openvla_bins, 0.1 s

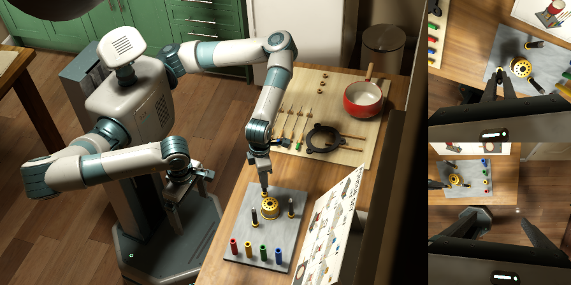R -64 198 1528, 13 66 74, -48 69 -54, 128. L 173 138 1869, 13 66 74, 16 72 -68, 15. Base. Camera 1588, -13 -66 -74

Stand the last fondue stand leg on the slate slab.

128 128 128 128 128 128 255 129 130 130 128 128 128 1 128 128 128
